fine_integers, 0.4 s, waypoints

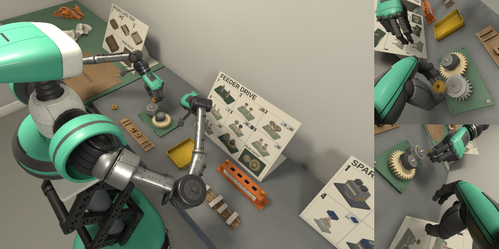R 500 -92 140, 41 11 -90, -3 99 11, 52, tips 14 13 125, 24 80 126, 6 80 125, -10 40 66, -21 39 59. L 436 118 106, 2 0 -100, -17 98 -1, 21, tips 15 -29 124, 24 -65 125, 6 -65 125, -10 -43 56, -22 -42 51. Base. Camera -30 -687 938, 43 51 -75, 76 -65 0
49988,-9196,13961,-68,27114,1513,5156,1442,1335,12452,2406,7975,12560,618,8007,12508,-967,4001,6584,-2094,3936,5938,43639,11757,10621,-2709,31139,-86,2104,1491,-2867,12402,2375,-6489,12533,576,-6454,12492,-973,-4266,5595,-2193,-4190,5101,0,0,0

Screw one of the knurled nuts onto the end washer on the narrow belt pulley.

50017,-9163,13932,-64,27131,1490,5153,1452,1292,12452,2409,7958,12559,618,7996,12507,-969,4001,6588,-2070,3932,5939,41183,11230,11077,-2696,31234,-129,626,1859,-5537,11407,2152,-5056,12037,560,-5263,11996,-982,-4289,5582,-2161,-4191,5096,-3,-11,-1
